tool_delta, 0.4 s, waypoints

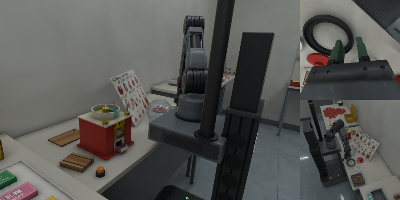R 218 415 1179, 0 100 -1, 20 -1 -98, 32. Base. Camera 464, 2 29 96, 100 -5 0

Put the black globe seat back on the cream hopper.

R500500532 B500500500
